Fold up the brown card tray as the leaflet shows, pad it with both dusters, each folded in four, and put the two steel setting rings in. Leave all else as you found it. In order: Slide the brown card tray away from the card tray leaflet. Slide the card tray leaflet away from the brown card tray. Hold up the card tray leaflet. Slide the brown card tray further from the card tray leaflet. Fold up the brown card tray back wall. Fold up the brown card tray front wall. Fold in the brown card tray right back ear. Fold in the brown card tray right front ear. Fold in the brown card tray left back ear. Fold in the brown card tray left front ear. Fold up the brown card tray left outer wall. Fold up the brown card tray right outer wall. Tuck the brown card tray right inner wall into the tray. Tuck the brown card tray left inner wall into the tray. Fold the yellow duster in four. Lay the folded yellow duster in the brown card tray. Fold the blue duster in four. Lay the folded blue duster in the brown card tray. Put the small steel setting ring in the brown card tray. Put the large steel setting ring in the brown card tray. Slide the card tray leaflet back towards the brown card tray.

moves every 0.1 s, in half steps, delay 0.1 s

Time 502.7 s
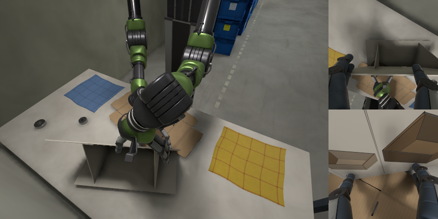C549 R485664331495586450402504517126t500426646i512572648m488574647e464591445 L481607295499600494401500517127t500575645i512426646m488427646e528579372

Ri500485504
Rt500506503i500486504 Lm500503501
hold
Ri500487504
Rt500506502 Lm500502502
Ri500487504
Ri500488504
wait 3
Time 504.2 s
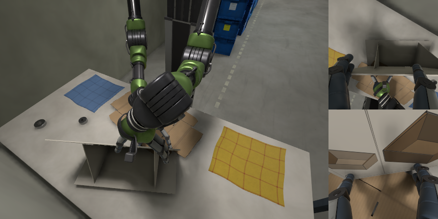C549 R485664331495586450402504517126t500425645i512574646m488574647e464591445 L481607295499600494401500517127t500576646i512426646m488427647e528580372

hold
Rt500507503
Ri500487505
Ri500487505
Lm500502501
Rt500507503i500486505
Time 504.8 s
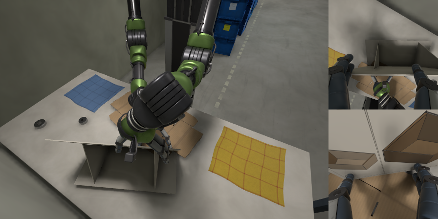C549 R485664331495586450401504517126t500425645i512574646m488574647e464591445 L481607295499600494401500517127t500575645i512426646m488427647e528580372

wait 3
Rt500508503
hold
hold
Lt500501500
hold
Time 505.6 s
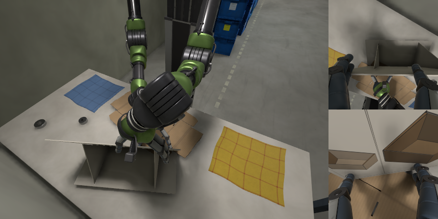C549 R485664331495586450401504517126t500425646i512574647m488574647e464591445 L481607295499600494401500517127t500575646i512426646m488426647e528580372

hold
Lm500502500
Ri500485505
Lm500501500
hold
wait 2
